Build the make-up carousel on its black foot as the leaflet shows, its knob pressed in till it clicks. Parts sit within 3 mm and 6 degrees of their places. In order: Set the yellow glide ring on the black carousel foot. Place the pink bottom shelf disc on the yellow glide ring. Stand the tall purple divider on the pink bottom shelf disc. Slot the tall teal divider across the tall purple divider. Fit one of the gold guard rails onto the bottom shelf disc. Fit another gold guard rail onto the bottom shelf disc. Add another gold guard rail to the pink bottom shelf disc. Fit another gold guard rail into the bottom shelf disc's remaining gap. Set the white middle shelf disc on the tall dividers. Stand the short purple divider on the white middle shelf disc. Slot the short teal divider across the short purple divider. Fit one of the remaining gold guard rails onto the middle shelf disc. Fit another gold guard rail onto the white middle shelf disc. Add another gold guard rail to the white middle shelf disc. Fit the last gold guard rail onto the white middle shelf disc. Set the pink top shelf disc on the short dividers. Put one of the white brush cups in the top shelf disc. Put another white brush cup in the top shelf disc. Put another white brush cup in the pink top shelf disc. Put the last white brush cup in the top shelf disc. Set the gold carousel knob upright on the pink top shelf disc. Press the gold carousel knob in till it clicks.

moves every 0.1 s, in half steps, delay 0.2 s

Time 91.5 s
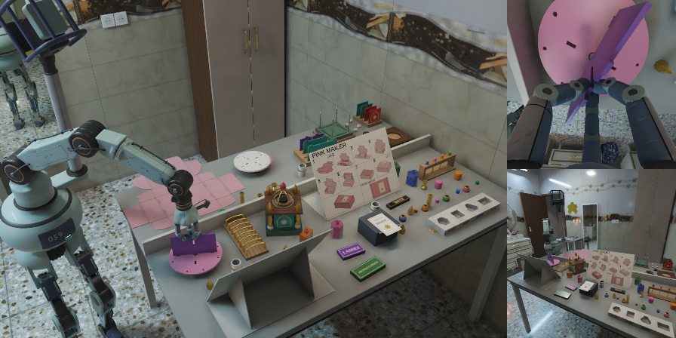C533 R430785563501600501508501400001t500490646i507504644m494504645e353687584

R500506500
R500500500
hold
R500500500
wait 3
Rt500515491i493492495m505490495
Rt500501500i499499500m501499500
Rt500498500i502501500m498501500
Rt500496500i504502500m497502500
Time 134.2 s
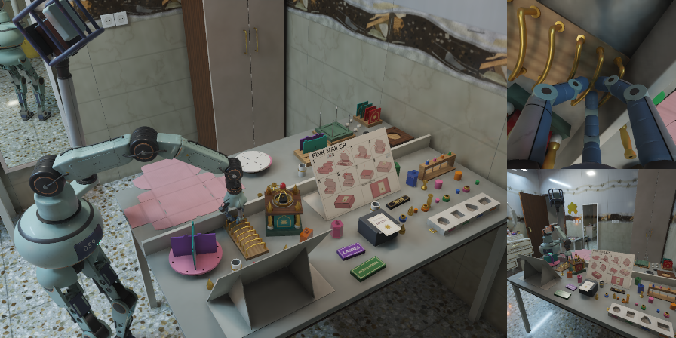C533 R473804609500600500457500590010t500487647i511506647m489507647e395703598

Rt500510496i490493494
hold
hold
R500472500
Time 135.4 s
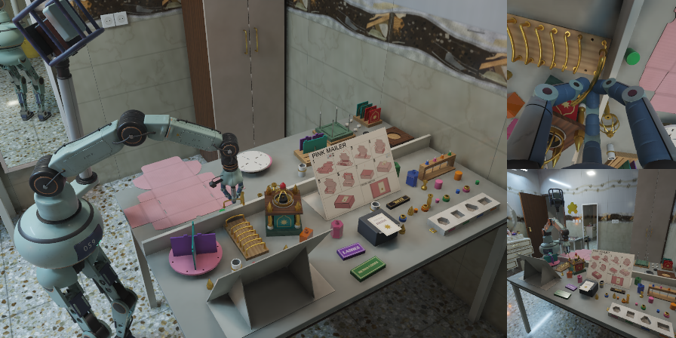C533 R470772606502600501492499600003t500489647i506505645m493506645e388685596

R465468460502576501500
R465472460501576503500
R464478462501576503500
R464486462502576501500
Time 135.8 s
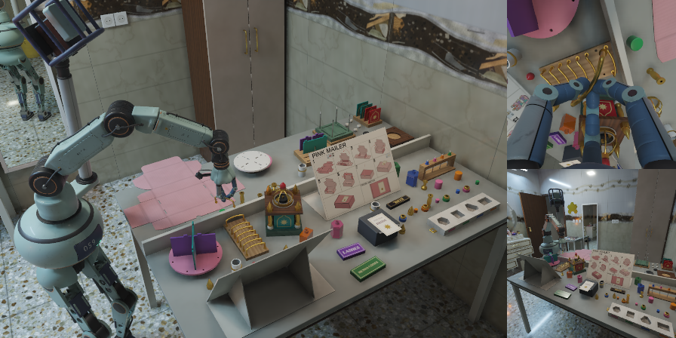C533 R463765597502600502548498588003t500489647i506505645m493506645e381673591

R464492462502576501500
R465496460503574502500
R465498460503576502500
R465500460503576504500
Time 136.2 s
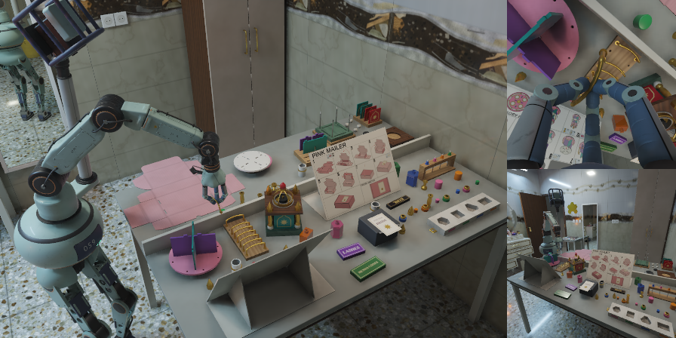C533 R455762588502600503588497547003t500489647i506505645m493506645e375665587

R464500462503576504500
R464500462501578503500
R464500462501574503500
R465500460503574502500
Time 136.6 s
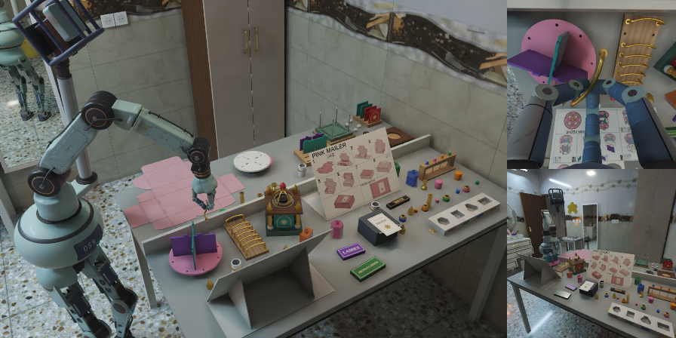C533 R447762579503600504599498490003t500489647i506505645m493506645e370660583

R465500460503576502500
R464500462503576504500
R462500461503576504500
R464500462503576504500
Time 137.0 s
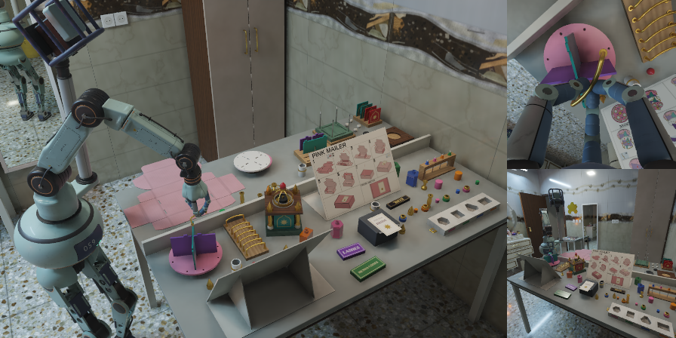C533 R440762571504600505578500438003t500489647i506505645m493506645e364656579

R464500462504576505500
R465500460504574505500
R467502461503574504500
R464508462503576504500
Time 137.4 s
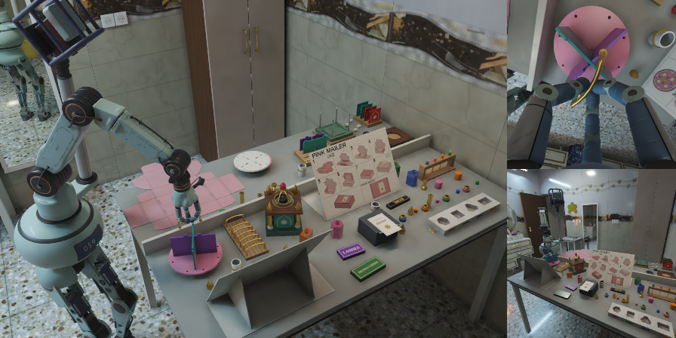C533 R432762562504600506531504405003t500489647i506505645m493506645e359652575

R466514463503572504500
R469516465503566504500
R471516470503558504500
R475514475503550504500
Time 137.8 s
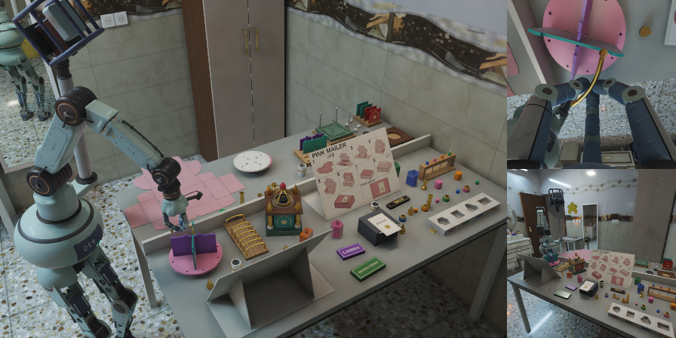C533 R424765553504600506476507403003t500489647i506505645m493506645e356651572

R481512480503542504500
R485508482501534503500
R489506487502526501500
R493504492500514500500
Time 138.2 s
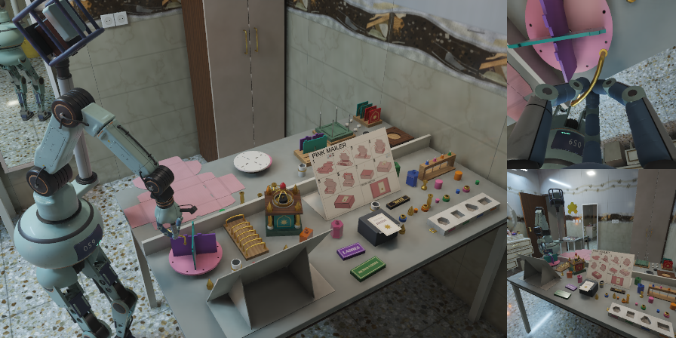C533 R420767548504600507443508419003t500489647i506505645m493506645e354650569

hold
R500500500500500500500
hold
R500502500501500498500
R501520503508500493500
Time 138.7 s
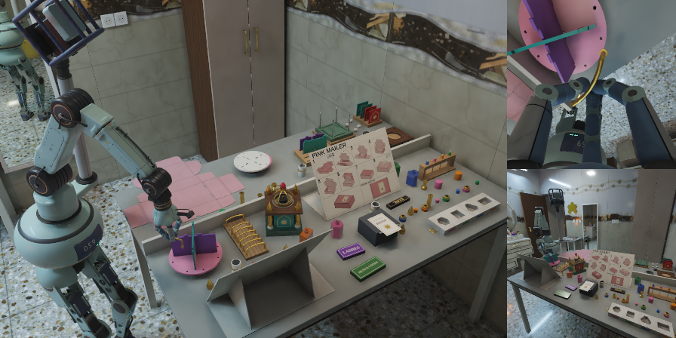C533 R418768546505600507435508424003t500489647i506505645m493506645e354650568

R501540503513502489500
R500556500510502490500
R499564497506500494500
R500568500
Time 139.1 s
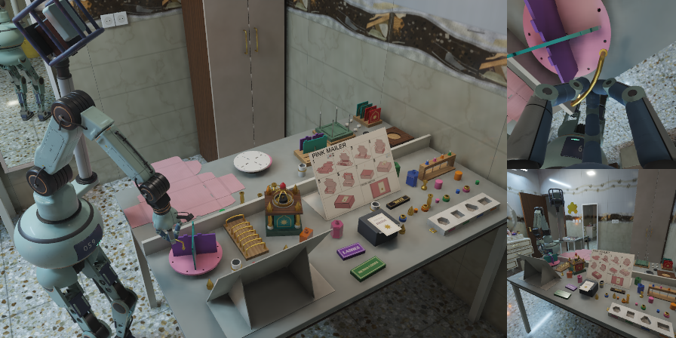C533 R419773547509599512435515425003t500489647i506505645m493506645e355652566

R499568502
R499562502
R500550500
R500536500
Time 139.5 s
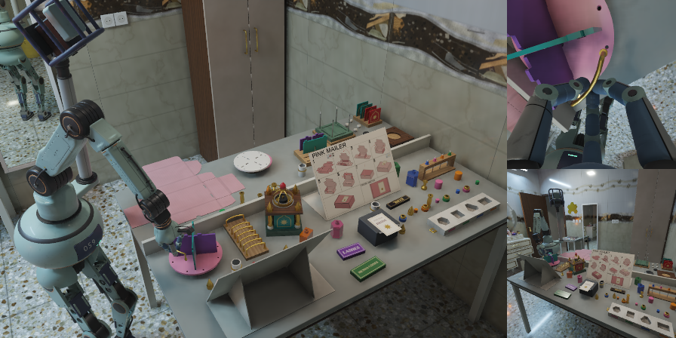C533 R419787547512598515436519426003t500489647i506505645m493506645e362659562

R500526500
R498514499
hold
hold
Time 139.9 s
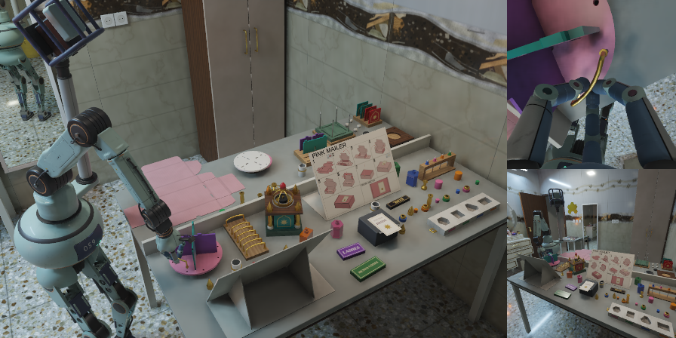C533 R419796547512598515436519426003t500489647i506505645m493506645e367664560

hold
R501500498498502499500
R502502497
R501502498498500499500
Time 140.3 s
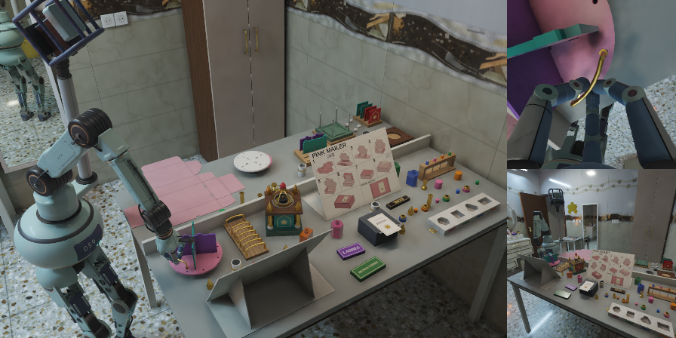C533 R418797547512598514436519426003t500489647i506505645m493506645e367664559

hold
hold
hold
R500504500
R500506500
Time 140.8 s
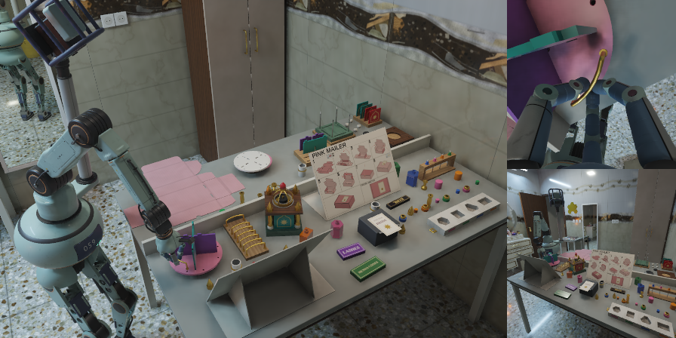C533 R419797546513598513436518426003t500489647i506505645m493506645e367664559

R500506500
R500506500
R500508500
R500508500
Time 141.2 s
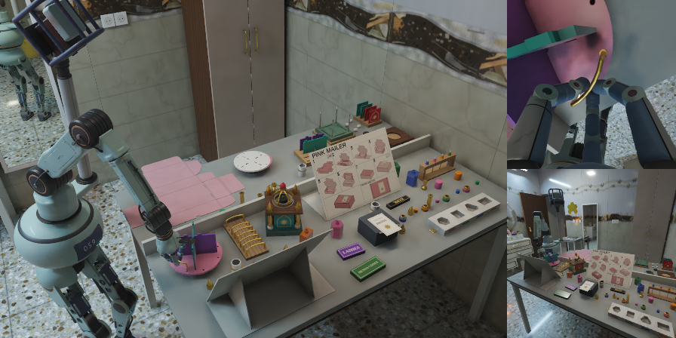C533 R419798546513598513436518426003t500489647i506505645m493506645e367664559

R500508500
R500498500
Rt500506497m507496496
hold
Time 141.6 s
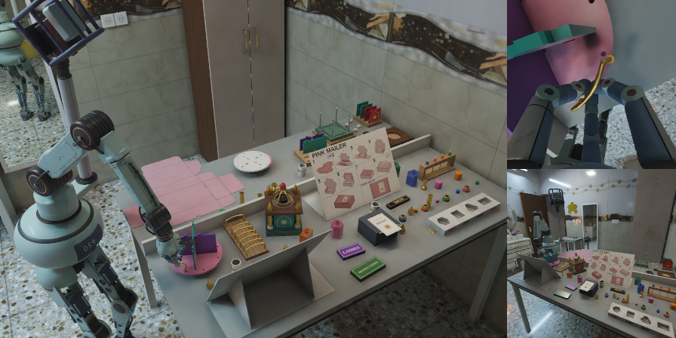C533 R419800546512598513436518426000t500492645i506503645m494504644e368665559

Ri492495496
hold
hold
hold
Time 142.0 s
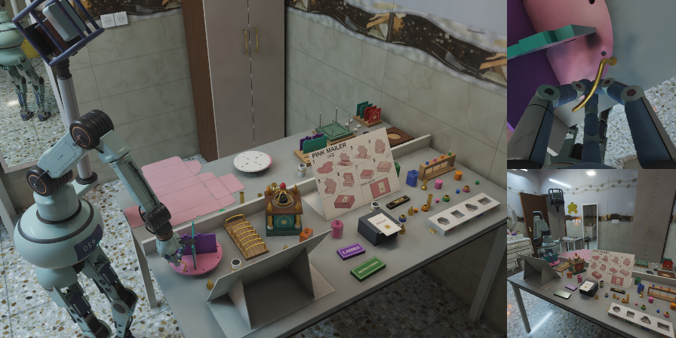C533 R419799546513598513436518426000t500492645i506503645m494503644e368665559

R500502500t500502501i498499501m501500502
R500504500
R500506500t500504501i498499501
Rt500502499i498499499
Rt500506497i493496496m507496497
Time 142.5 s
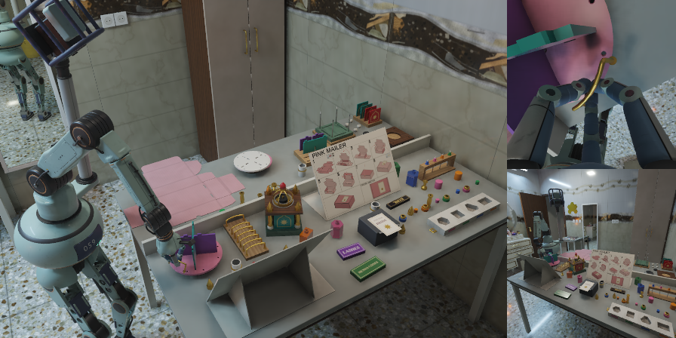C533 R419799546513598513436518426000t500491647i506504647m493504647e368665559

R500500500t500510495i488493493m511493494
Rt500511494i487492492m513493492
hold
R500496500
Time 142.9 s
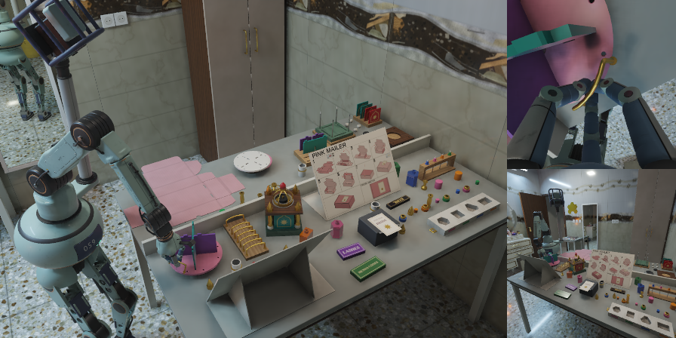C533 R419800546513598513436518426000t500493647i506504647m493504647e368666559

R500486500
R500482500
R500490500
R500498500
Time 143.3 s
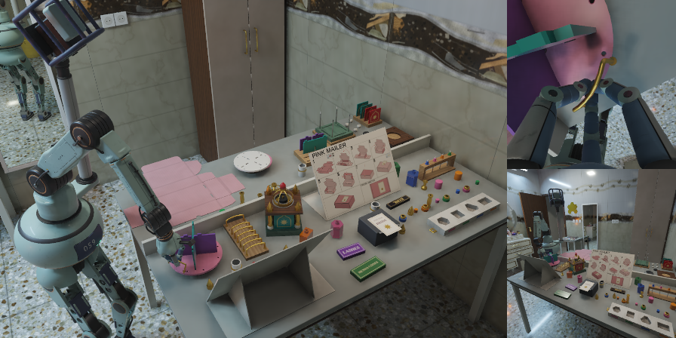C533 R419799546513598513436518426000t500493647i505503647m494504647e368665559

hold
hold
R508496511496502495500
R515496522493504492500
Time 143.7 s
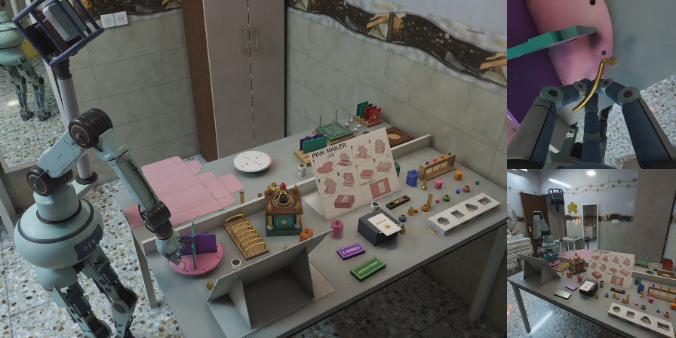C533 R419797546513598513436518426000t500493647i505503647m494504647e367664559

R513504521494502494500
R508514511495502497500
R504512505
hold
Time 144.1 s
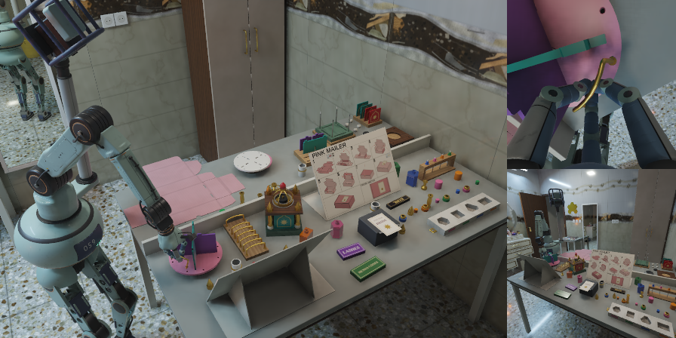C533 R421798550517598509435518426000t500493647i505503647m494504647e367663562

hold
R500504500
R500506500
R500506500
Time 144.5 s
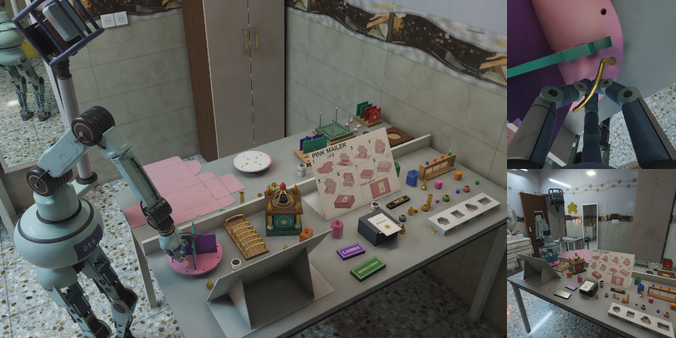C533 R421799550517598508435518426000t500493647i505503647m494504647e368664563

R500502500501502498500
hold
R500500500500500500500
R500500500
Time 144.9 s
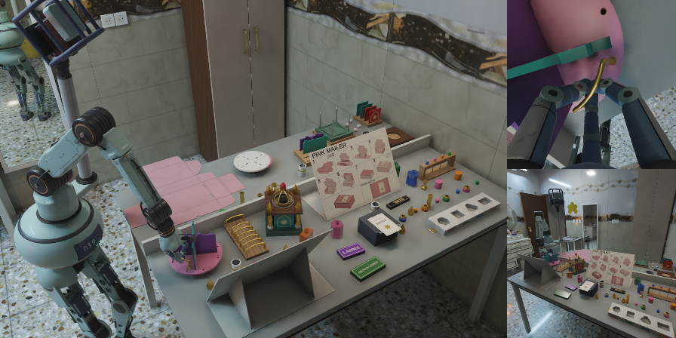C533 R422800550518598508434518427000t500493647i505503647m494504647e369664562

hold
hold
R497504501
R497508501499500502500
R497508501
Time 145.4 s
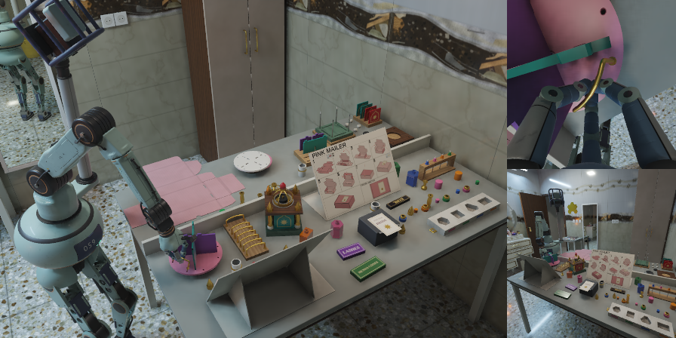C533 R422800550518598508434518427000t500493647i505503647m494504647e369664562

R500504500
R500502500
hold
hold
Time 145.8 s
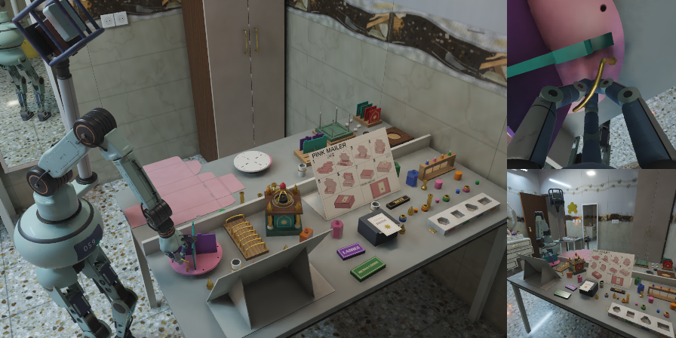C533 R421801550517598508434517427000t500493647i505503647m494504647e369665562

Rt500509495i489493493m511494493
Rt500508496i491494494m509495495
Rt500506497i492495496m507496496
Ri493496496m506496496
Rt500505498i494496497m506497497
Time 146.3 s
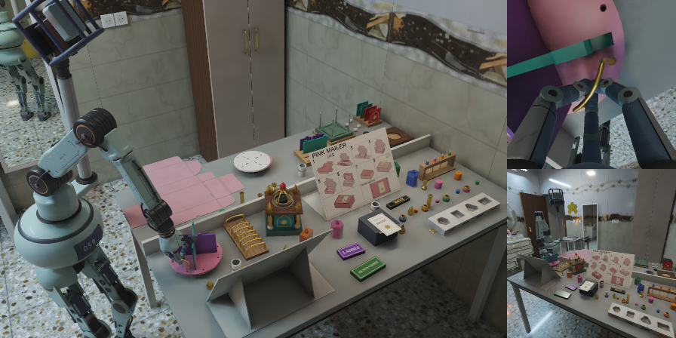C533 R421801550517598508434517427000t500493647i505503647m494504647e369665562

Rm505497497
Rt500505498i495496497
R497500496m505497498
R496500495t500504498i495497497
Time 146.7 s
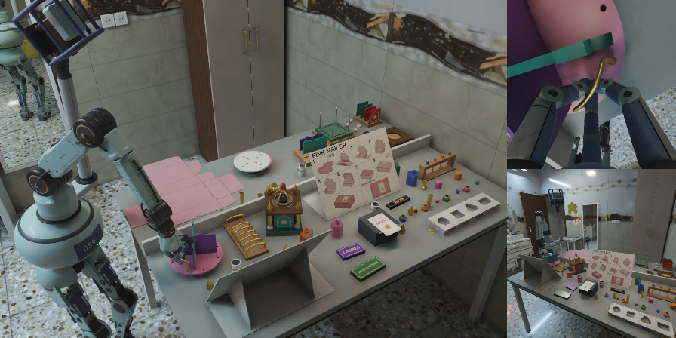C533 R421801550517598508434517427000t500493647i506504647m493504647e369665562

R494500494m504498498
R494500494
R496502495
R496502495
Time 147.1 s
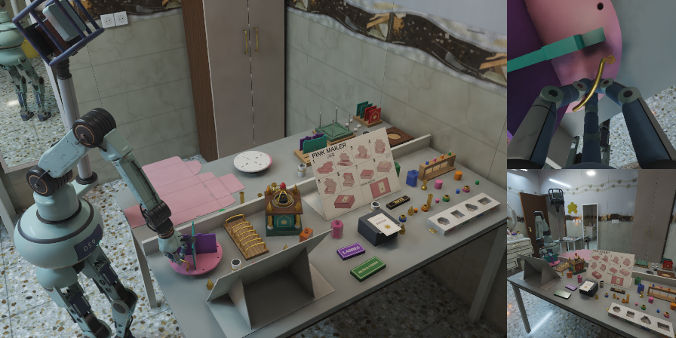C533 R420801549517598508434518427000t500492648i506504647m493504647e369665562

R495504493
R495504493
R496502495
R496502495
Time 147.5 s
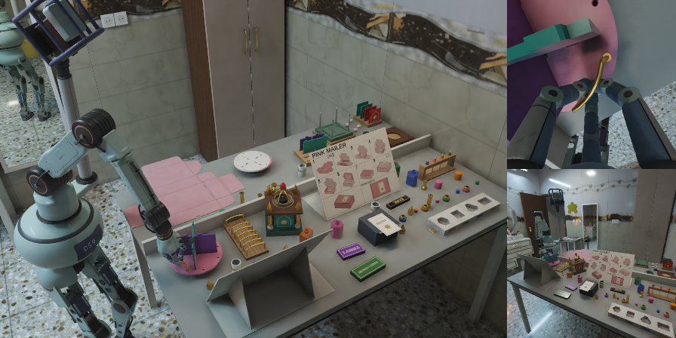C533 R419802548517598508434517427000t500492648i506504647m493504647e369665561

R497504496500502500500
hold
R500502500
R500504500
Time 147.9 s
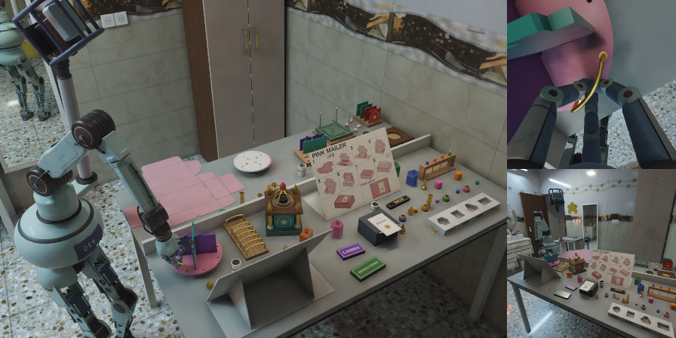C533 R418803547517598508434518427000t500492648i506504647m493504647e369666560

hold
hold
hold
hold
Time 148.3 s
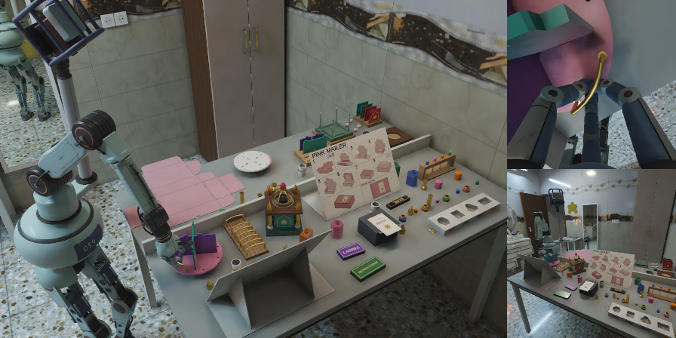C533 R418803547517598508434517427000t500492647i506504647m493504647e369666560

Rt500502498i498498498m502499498
Rt500494499i505502499m495503499
Rt500487499i511506499m490506499
Rt500487500i512507500m489507500
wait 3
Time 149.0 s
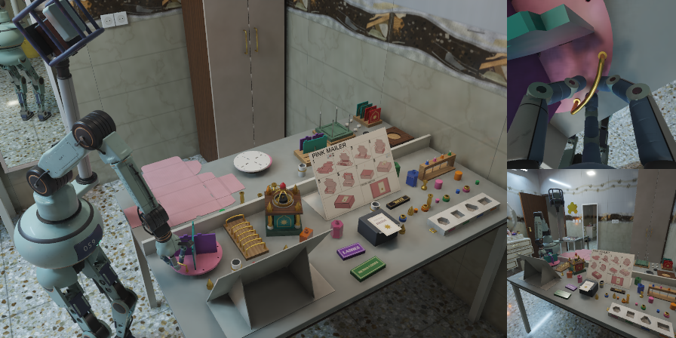C533 R418803547517598508434517427018t500481647i514508646m485508646e369666560

Rm499500500
R498500499
R496502495
R496502495
hold
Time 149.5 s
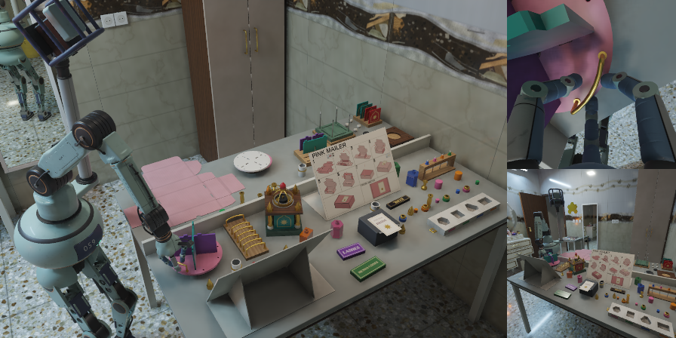C533 R418803547517598508434517427028t500478647i519511647m481511647e369666560

hold
R500470500
R500438500
R502408501500498500500
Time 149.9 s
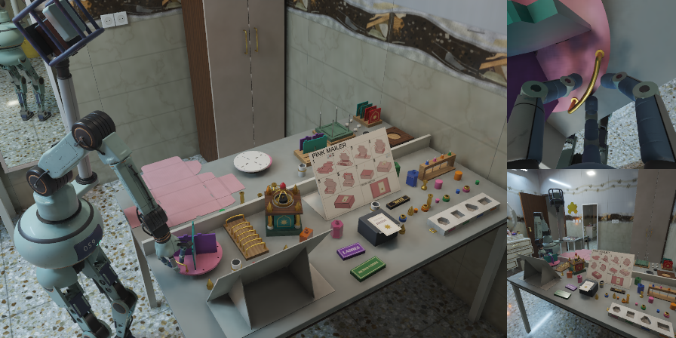C533 R418803546517598508434517427028t500478647i519511647m481511647e369666559

R504392505500492500500t500505500i496498500m504498500
R516402513494468499500t500503499i497498499m503498499
R528426525489442499500t500504500i497498500m504498500
R537452532487430499500t500502499i497498499m503499499
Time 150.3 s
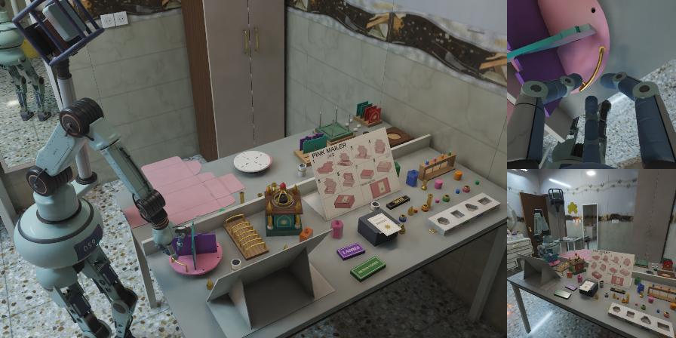C533 R418785547518598508436518426026t500479647i518511647m482511647e359655564

R538472535488426498500t500501500i499499500m501499500
R536484534489424499500t500502499i497498499m502499499
R537488532489424499500t500499500i501500500m499500500
R539492533488422498500t500501499i498499499m502499499
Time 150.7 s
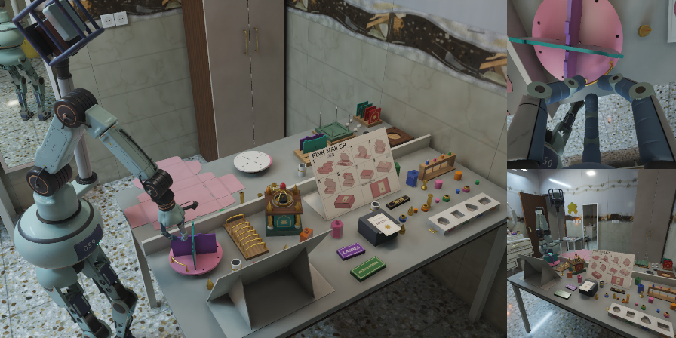C533 R425773553515599507480510403018t500483646i515508646m485509646e356651570

R538498535489422499500t500500501i501501501m500500501
R535502536489424499500t500500501
R538500535490424497500
R536500534492426498500
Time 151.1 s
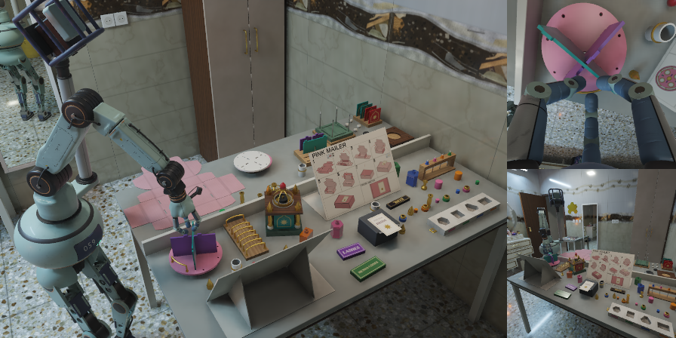C533 R433771561512599506538501407016t500483646i514508646m486508646e360654574

R538500535491424500500
R536500534491424500500
R538500535491422500500
R538500535494422499500
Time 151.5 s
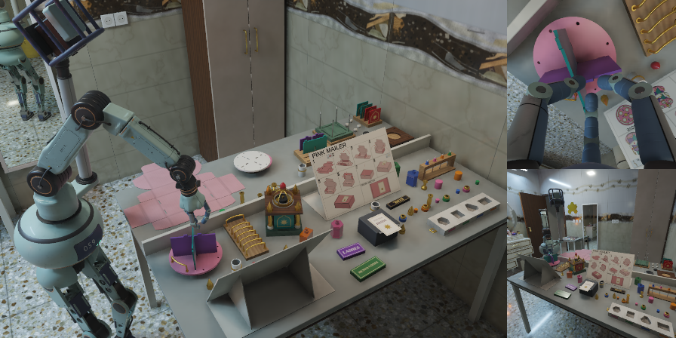C533 R441771569510599504582494443018t500483647i515509647m485508647e366657577

R536500534494424499500
R536502534493422501500
R536500534493422501500
R538500535496424500500
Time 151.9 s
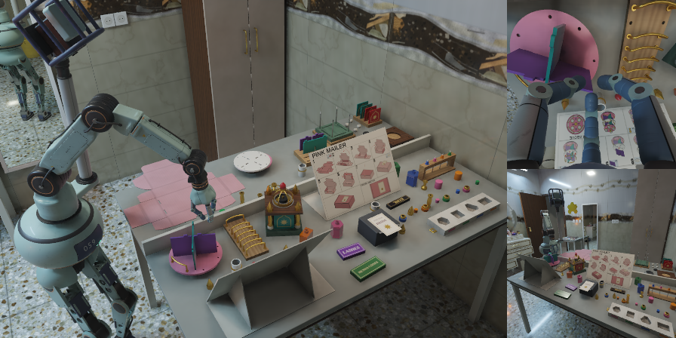C533 R449771577508600504600492500018t500483647i515509647m485508647e371662581

R538500535496424500500
R538502535496422500500
R536506534495422502500
R536514534495424502500
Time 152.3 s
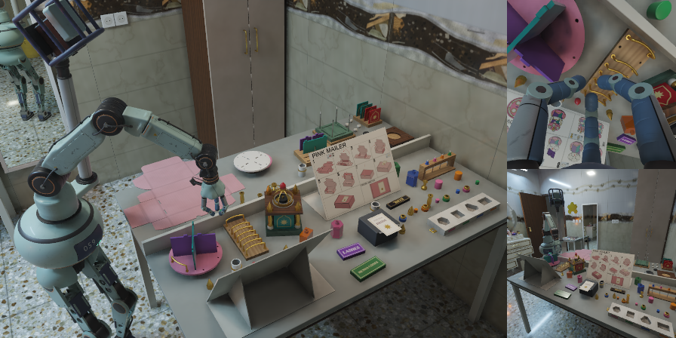C533 R457771584505600503583494556018t500483647i515509647m485508647e377668584

R536524534497424501500
R536530534497422501500
R536534534497424501500
R533532532499430502500
